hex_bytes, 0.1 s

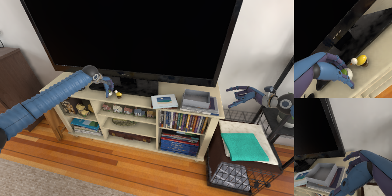R 413 523 595, -82 50 28, 33 0 95, 85, tips 15 -27 139, 15 111 142, 7 35 80, -9 31 71. L -285 619 790, 0 100 -1, -24 -1 -97, 43, tips 14 -15 145, 23 -72 142, 6 -73 142, -11 -68 138. Camera 652, -3 65 76, 100 4 0

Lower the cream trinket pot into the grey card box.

80080080080080080045B80080080080080080080080080080080080081080172E800800800C11800800800800800800800800800800800800
